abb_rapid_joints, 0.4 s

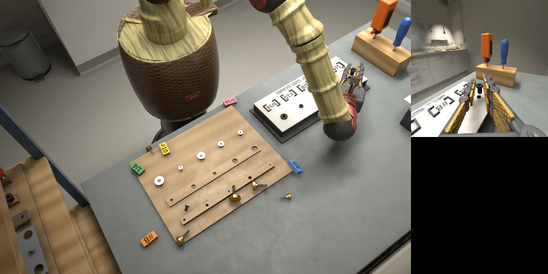R joints -22 62 15 71 71 93 30, 490 471 90, -64 76 -13, 77 64 0, 18. Torso joints 256. Base. Camera 1026 -256 891, -55 19 -81, 45 89 -9
MoveAbsJ [-22.2,61.6,14.5,71.3,71.1,92.9,30.5], vmax, fine, tool0;
g_MoveTo 18.2;
Set_torso [256.4];
Set_base [0.0,0.0,0.0];

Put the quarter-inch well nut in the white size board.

MoveAbsJ [-22.1,61.5,14.6,71.5,71.0,93.0,30.3], vmax, fine, tool0;
g_MoveTo 16.7;
Set_base [0.0,0.1,0.0];
